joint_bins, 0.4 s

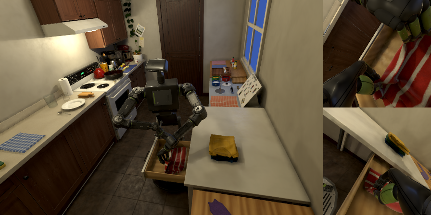R joints 70 28 -110 118 36 -38 37, 304 48 786, 0 7 -100, 26 96 7, 0, tips 14 42 122, 21 57 125, 4 57 125, -12 51 122, -28 53 109. L joints 81 16 -109 71 113 -50 -77, 493 10 788, 22 11 -97, 45 87 20, 0, tips 16 -38 126, 22 -53 126, 4 -51 127, -13 -47 122, -27 -49 110. Torso joints 412. Base. Camera 1429 145 1795, -86 -11 -49, -6 99 -11

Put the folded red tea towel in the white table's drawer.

125 136 120 128 122 131 125 0 128 128 128 128 128 128 128 128 128 128 128 128 128 128 128 124 109 120 116 118 134 148 0 128 128 128 128 128 128 128 128 128 128 128 128 128 128 128 127 128 128 128
